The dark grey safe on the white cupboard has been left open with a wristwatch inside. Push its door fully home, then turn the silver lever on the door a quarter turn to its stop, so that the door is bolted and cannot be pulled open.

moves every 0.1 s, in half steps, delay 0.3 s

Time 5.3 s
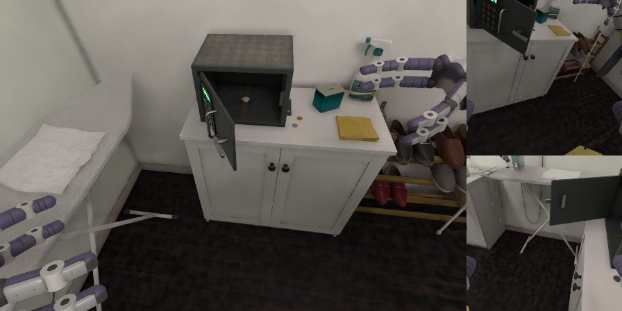C548 R599603386405528489487497599202t529383735i529616735m471616735r471384735e721660319 L425600291568534565573469440202t529617735i529383734m471383734r471617734e408647154

hold
L506502505
L516506515502500501500
L535514534505502504500
L555522554509502504500
L568526566509502504500
L573528570509502504500
L574526571511500506500e536534545
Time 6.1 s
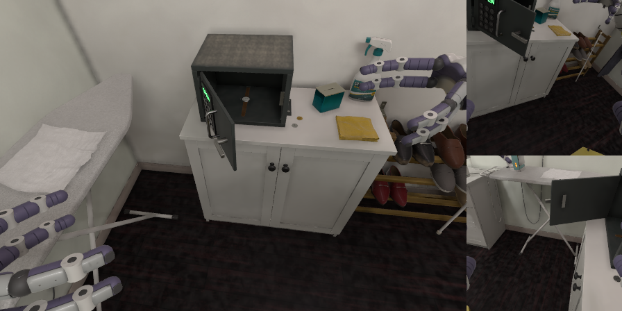C548 R599603386405528489487497599202t529383735i529616735m471616735r471384735e721659319 L432603298568533565573473438202t529617735i529383734m471383734r471617734e411650158

L574528571511500506500e539534544
L576528572511500506500e539532544
L573526570511500506500e538528543
L574528568511502506500e539526544
L574528571511502506500e541524546
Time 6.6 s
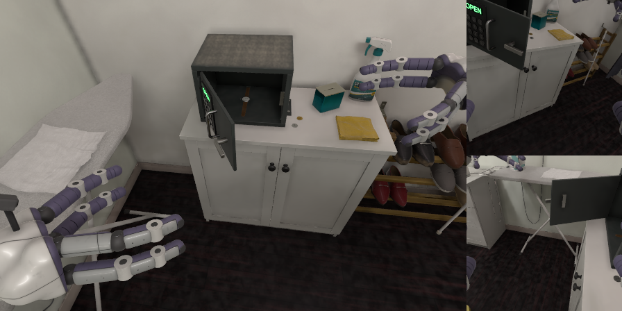C548 R599603387405528489487497599202t529383735i529616735m471616735r471384735e721659319 L452611317568531567573482434202t529617735i529383734m471383734r471617735e420657171

L573528573511500506500e542524544
L573526570511500506500e543522542
L573528570511500506500e545522544
L571528571511500506500e546520542
L574528571511500506500e548518543
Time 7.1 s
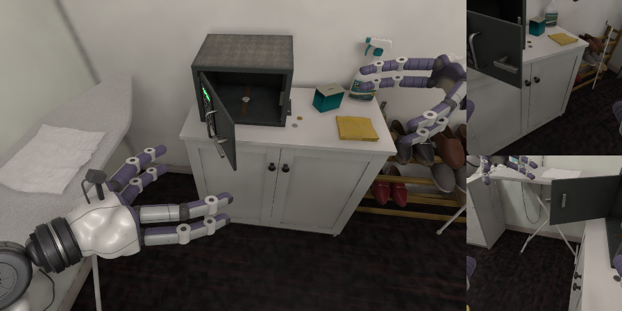C548 R599603386405528489487497599202t529383735i529616735m471616735r471384735e721659319 L473618337568528567572493431202t529617735i529383734m471383734r471617735e431663185

L569526567512500507500e546516539
L555522554511498506500e537512530
L536514535508498503500e527510518
L520506517
L505502506
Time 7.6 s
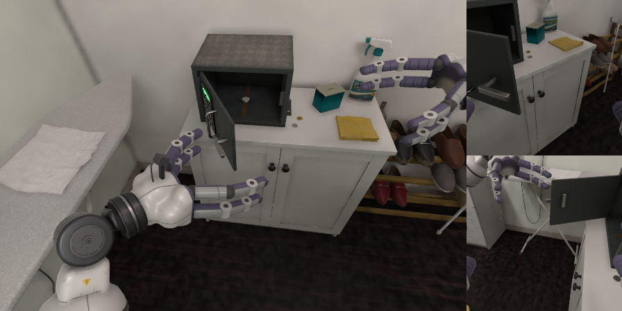C548 R600604387405528489487497599202t529383735i529616735m471616735r471384735e722659319 L491625355568525569570504429202t529617735i529383735m471383735r471617735e442666197

hold
hold
L502500501
L515500506
L532500511
L548500516
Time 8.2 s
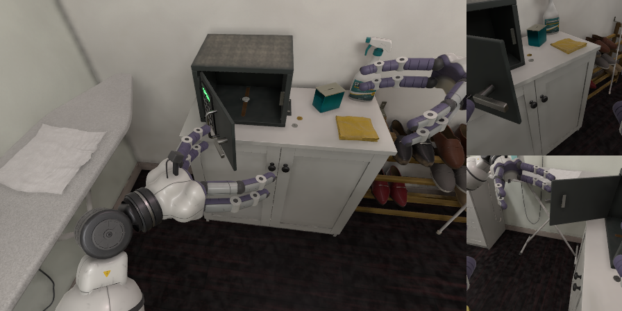C548 R600603387405528489488497599202t529383735i529616735m471616735r471384735e721660319 L494626357568524570571505430202t529617735i529383735m471383735r471617735e444667198

L559502522
L562500524e532506524
L565500524e535506526
L576500529e536504532
L586500542e542498541
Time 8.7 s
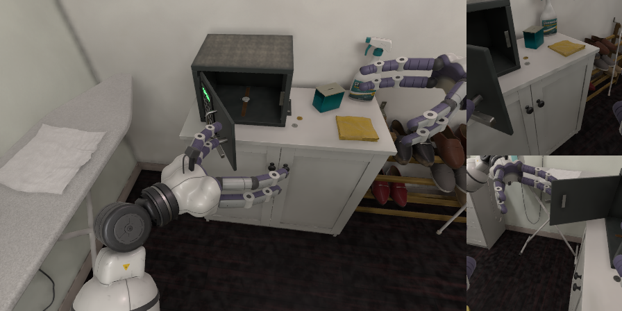C548 R599603386405528489487497599202t529383735i529616735m471616735r471384735e721659319 L505626361568524570571505430202t529617735i529383735m471383735r471617735e450667203

L590500553i500502501e547492550
L590498560i500503501e551486556
L583500570e553480560
L577502578i500503501e553474562
L570500583i500503501e552468564
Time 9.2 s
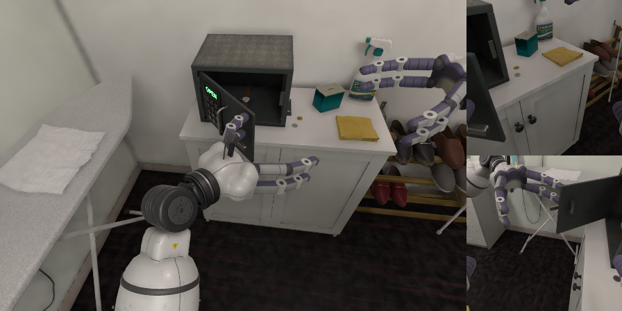C548 R600603386405528489487497599202t529383735i529616735m471616735r471384735e722659319 L527626372568524569571505429202t529617735i529382734m471383735r471617735e461666215

L564500588e553462565
L556500592e553454565
L547502593i500502501e552448564
L535502584e534446555
L523500572i500500501e509442544
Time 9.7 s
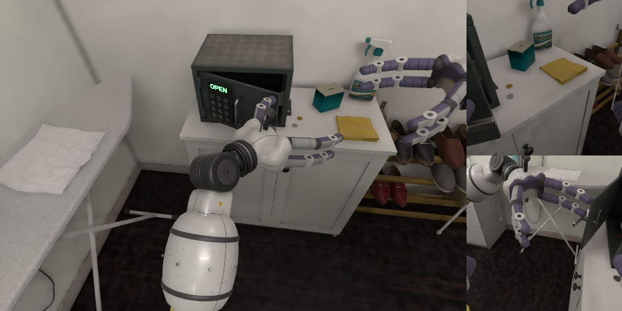C548 R599603386405528489487497599202t529383735i529616735m471616735r471384735e722659319 L547626395569524569570505428202t529617735i529384735m471383735r471617735e476655234

L511500556i500499500e502454531
L506500542i500498499
L503502530i500499499
L502502521e497482510
L499500512
